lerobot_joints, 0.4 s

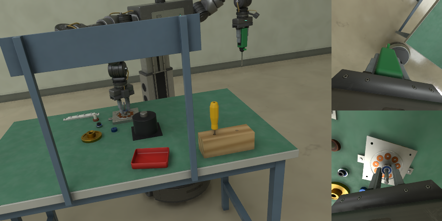R joints 97 69 -120 123 -69 -10 133, 370 -432 39, 1 0 -100, -15 99 0, 28. L joints 135 48 -122 133 -72 23 -9, 395 318 254, 0 0 -100, 0 -100 0, 42. Torso joints 770. Base. Camera 1594 -835 575, -81 42 -41, 49 86 -10
{"right_j1.pos": 97.2, "right_j2.pos": 68.7, "right_j3.pos": -119.8, "right_j4.pos": 123.1, "right_j5.pos": -68.6, "right_j6.pos": -10.3, "right_j7.pos": 133.1, "right_grip.pos": 25, "left_j1.pos": 134.9, "left_j2.pos": 47.7, "left_j3.pos": -122.1, "left_j4.pos": 133.5, "left_j5.pos": -72.1, "left_j6.pos": 23.0, "left_j7.pos": -9.0, "left_grip.pos": 38, "t1.pos": 769.8, "forward.pos": 0.0, "left.pos": 0.0, "turn_left.pos": 0.0}

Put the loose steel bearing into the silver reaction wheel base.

{"right_j1.pos": 97.0, "right_j2.pos": 68.2, "right_j3.pos": -121.9, "right_j4.pos": 122.3, "right_j5.pos": -66.5, "right_j6.pos": -11.0, "right_j7.pos": 82.4, "right_grip.pos": 17, "left_j1.pos": 134.9, "left_j2.pos": 47.4, "left_j3.pos": -122.0, "left_j4.pos": 133.3, "left_j5.pos": -72.1, "left_j6.pos": 23.2, "left_j7.pos": -8.9, "left_grip.pos": 27, "t1.pos": 769.9, "forward.pos": 0.0, "left.pos": 0.0, "turn_left.pos": 0.0}
